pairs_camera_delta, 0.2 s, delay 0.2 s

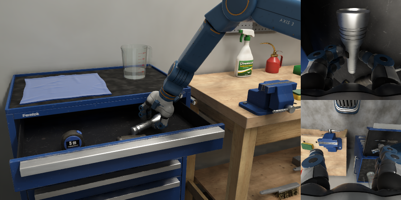R 373 -267 864, -1 94 35, -93 12 -34, 115, tips 0 -72 116, 15 70 117, -15 70 117. L 4 71 1046, -44 72 54, 64 67 -38, 30, tips 0 27 114, 15 -25 116, -15 -25 116. Camera 1319, 1 -94 -35

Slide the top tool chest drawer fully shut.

R: position x=+0 y=+0 z=+0 | L: position x=+0 y=-4 z=-1 rotation rx=+0.1 ry=+0.1 rz=+0.0 grip=+13 thumb thumb_x=+0 thumb_y=+6 thumb_z=+1 index index_x=+0 index_y=-6 index_z=+1 middle middle_x=+0 middle_y=-7 middle_z=+1
